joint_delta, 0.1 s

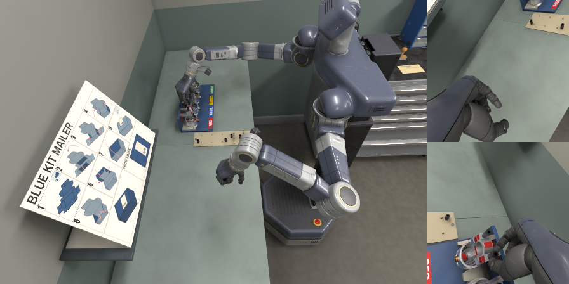R joints 32 77 -65 61 80 -70 -24, 646 -160 157, 0 0 -100, 70 72 0, 3, tips 15 34 124, 16 59 126, 7 45 72, -9 41 65, -21 40 57. L joints 78 87 -63 96 92 -96 -7, 419 372 241, -24 11 -96, -88 40 26, 12, tips 15 -27 124, 15 -65 125, 7 -43 74, -10 -40 66, -22 -39 60. Torso joints 592. Base. Camera 410 880 1074, 8 -64 -77, -100 -2 -9

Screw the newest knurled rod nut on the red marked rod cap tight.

R500500500501500500501506t501496499i500505500m500500500r500500500l500500500 L500500500500500500500499t500500500i499500500m500500500r500500500l500500500 B500500500
